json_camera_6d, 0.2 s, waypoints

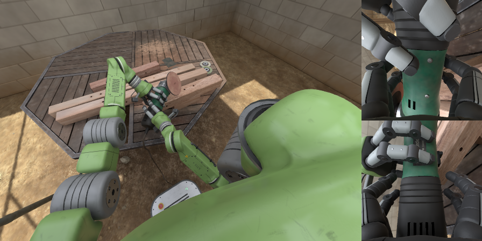R -137 -52 647, -47 -53 71, 52 48 70, 88, tips 18 -53 147, 18 51 146, -18 52 147, -18 -52 147. L -111 -91 672, 64 55 54, -70 14 70, 52, tips 18 37 147, 18 -31 147, -18 -31 146, -18 36 146. Camera 738, 0 -54 -84
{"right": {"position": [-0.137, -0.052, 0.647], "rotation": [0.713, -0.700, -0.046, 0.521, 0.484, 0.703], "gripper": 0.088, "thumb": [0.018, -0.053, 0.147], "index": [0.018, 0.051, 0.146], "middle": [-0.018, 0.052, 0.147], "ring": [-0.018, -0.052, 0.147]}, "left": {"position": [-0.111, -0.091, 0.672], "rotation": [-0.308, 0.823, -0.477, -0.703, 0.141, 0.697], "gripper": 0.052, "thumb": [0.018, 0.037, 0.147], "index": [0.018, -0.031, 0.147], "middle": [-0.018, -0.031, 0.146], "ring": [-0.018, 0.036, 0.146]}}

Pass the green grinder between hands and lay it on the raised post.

{"right": {"position": [-0.136, -0.053, 0.648], "rotation": [0.713, -0.699, -0.046, 0.520, 0.484, 0.704], "gripper": 0.085, "thumb": [0.018, -0.050, 0.147], "index": [0.018, 0.049, 0.146], "middle": [-0.018, 0.049, 0.147], "ring": [-0.018, -0.049, 0.147]}, "left": {"position": [-0.111, -0.093, 0.667], "rotation": [-0.301, 0.820, -0.487, -0.715, 0.144, 0.684], "gripper": 0.037, "thumb": [0.019, 0.012, 0.140], "index": [0.018, 0.002, 0.134], "middle": [-0.018, 0.003, 0.134], "ring": [-0.018, -0.002, 0.134]}}
